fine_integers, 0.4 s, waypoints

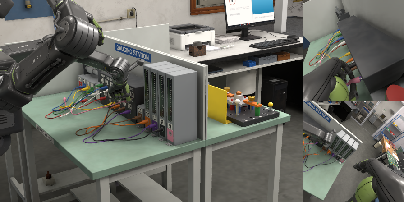R 301 -167 440, 0 0 -100, 100 0 0, 96, tips 15 -12 123, 21 106 124, 4 106 125, -13 107 122, -28 104 102. L 619 130 96, 30 -5 -95, -2 -100 5, 2, tips 15 -35 106, 18 -58 108, 6 -45 62, -10 -43 56, -22 -42 51. Base. Camera -261 -1505 710, 50 81 -31, 85 -53 -3
30068,-16745,44049,22218,22209,3,9600,1498,-1204,12306,2111,10565,12424,396,10633,12532,-1253,10668,12163,-2814,10436,10223,61933,12985,9620,30526,-160,4771,164,1528,-3486,10585,1826,-5786,10829,617,-4514,6225,-1015,-4315,5589,-2196,-4174,5057,0,0,0

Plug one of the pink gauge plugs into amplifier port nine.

30218,-16754,44016,22220,22207,3,9600,1492,-1200,12307,2113,10562,12425,393,10631,12533,-1256,10666,12164,-2816,10434,10224,62378,12942,9620,30504,-170,4869,33,1852,-4682,9990,2132,-4474,10022,619,-4433,6291,-970,-4195,5593,-2155,-4174,5048,29,11,0
